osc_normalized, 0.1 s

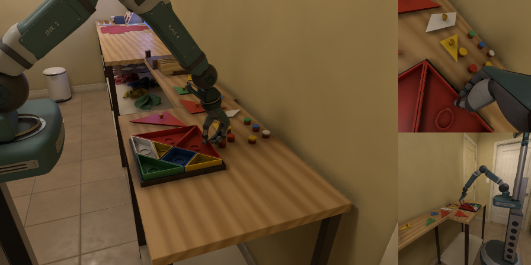R 587 64 28, -37 -3 -93, 93 7 -37, 2, tips 17 30 125, 18 47 120, 4 46 119. Base. Camera 266 -731 532, 29 83 -48, 94 -34 -1

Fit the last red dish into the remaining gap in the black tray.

[0.000, 0.000, 0.000, 0.000, 0.000, 0.000, 0.76, -0.011, -0.022, 0.000, 0.000, 0.000, 0.000, 0.000, 0.000, 0.000, 0.000, 0.000, 0.000]
